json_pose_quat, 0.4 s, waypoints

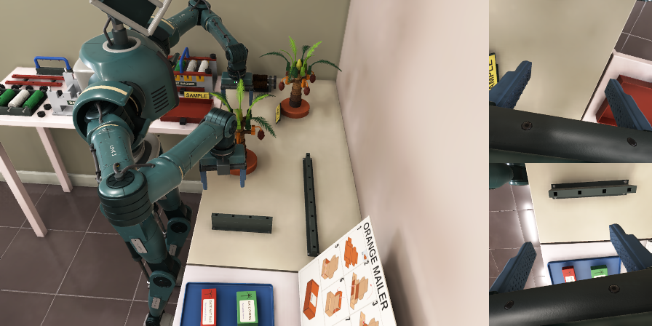R 324 -233 1087, -1 5 -100, 99 16 0, 90. L 317 294 1011, 0 8 -100, -100 -1 0, 90. Base. Camera 429 -978 1823, -5 75 -66, 100 7 0
{"right": {"position": [0.324, -0.233, 1.087], "rotation": [0.020, -0.647, -0.762, -0.017], "gripper": 0.090}, "left": {"position": [0.317, 0.294, 1.011], "rotation": [0.029, -0.711, 0.702, 0.027], "gripper": 0.090}, "base": [0.000, 0.000, 0.000]}

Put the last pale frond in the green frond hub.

{"right": {"position": [0.316, -0.297, 1.024], "rotation": [0.024, -0.750, -0.661, -0.025]}, "left": {"position": [0.318, 0.295, 1.011], "rotation": [0.030, -0.711, 0.702, 0.028]}}
